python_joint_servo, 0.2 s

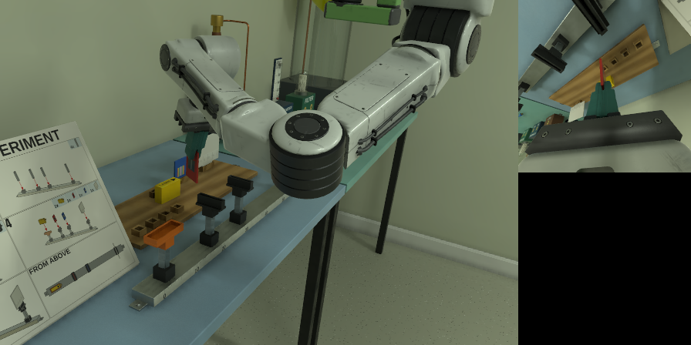R joints -81 67 83 114 -71 -84 -1, 757 114 195, 32 -17 -93, 47 88 0, 3. Torso joints 469. Base. Camera 209 901 541, 41 -83 -37, -88 -47 8
arm.servo_j([-1.413, 1.177, 1.451, 1.993, -1.240, -1.466, -0.022])
arm.gripper.move(0.003)
torso.move(0.469)
base.move(0.000, 0.000, 0.000)

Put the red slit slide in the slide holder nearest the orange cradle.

arm.servo_j([-1.492, 1.174, 1.439, 2.096, -1.202, -1.517, -0.201])
arm.gripper.move(0.000)
